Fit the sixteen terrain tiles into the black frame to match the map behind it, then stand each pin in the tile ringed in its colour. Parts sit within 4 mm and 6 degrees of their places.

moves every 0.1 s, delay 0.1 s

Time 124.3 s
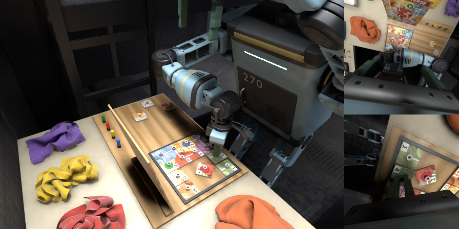C538 R542651385500600498463499407013e493591446 L516542387499600500445500584110e574525354

hold
hold
R500501501499500500500
R500502502
R500504502
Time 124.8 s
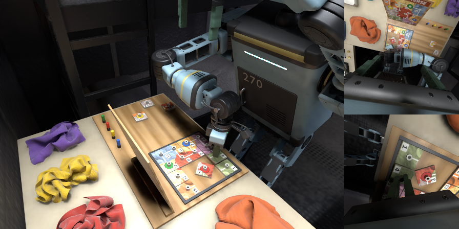C538 R542651385500600498463498407013e493592447 L516542387499600500445500584110e574525354

R500505500
R500505500
R501504500
R501503501
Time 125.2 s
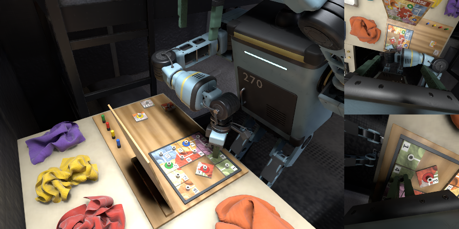C538 R542653385500600498463498407013e493593447 L516543387499600500445500584110e574525354

R501502501
hold
hold
R500501500500500500515
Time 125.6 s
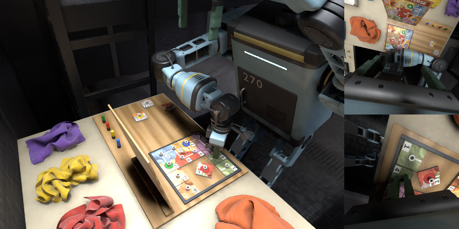C538 R543654386500600498463498407013e493593447 L516542387499600500445500584110e574525354

hold
hold
hold
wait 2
R500491500
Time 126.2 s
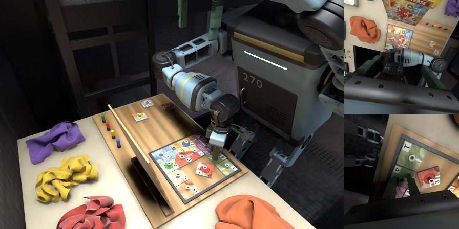C538 R543654386500600498463498407028e493593447 L516542387499600500445500584110e574525354

R500483499500501500500
R497484496500506500500
R494489492500513500500
R487494485500526500500
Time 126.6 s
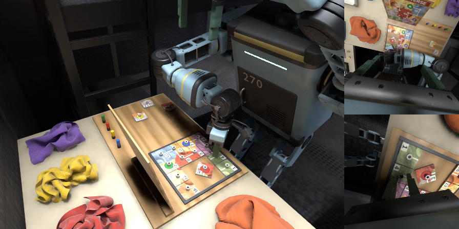C538 R542649385500600498457498410028e493591446 L516542387499600500445500584110e574525354

R481497478501537500500
R479500475501541500500e506500490
R480502476500540500500e506500490
R485502483500530500500
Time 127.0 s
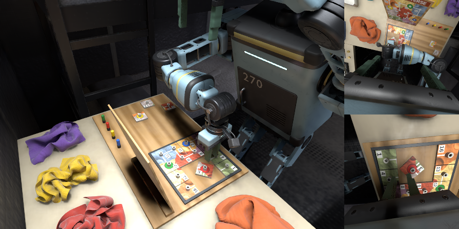C538 R534647375500600499416499446028e496591443 L515543387499600500445500584110e574525354

R491503490500519500500
R496505495
R499506498500502500500
R500505500
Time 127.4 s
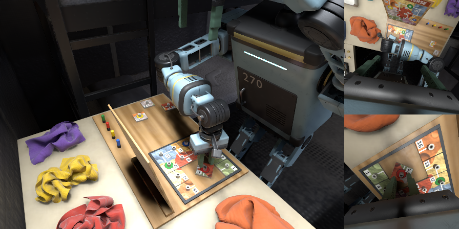C538 R531649371500600499405499468028e497592441 L516542387499600500445500584110e574525354

hold
hold
hold
R500505500500500501500
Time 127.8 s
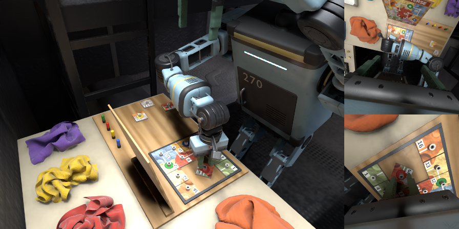C538 R531650371500600499405499468028e497593441 L516542387499600500445500584110e574525354

R500509500
R500509501
R500507500
R500504500
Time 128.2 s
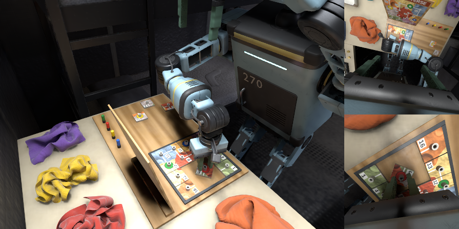C538 R531654371499600499405499468028e497595441 L516543387499600500445500584110e574525354

hold
R500500500499500500479
hold
hold
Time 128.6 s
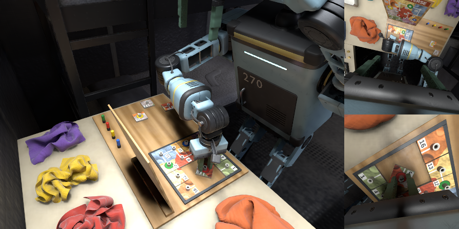C538 R531654371499600498405498468018e497595442 L516542387499600500445500584110e574525354

hold
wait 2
R500493500
R500486500500499500500
R500484500500495500500
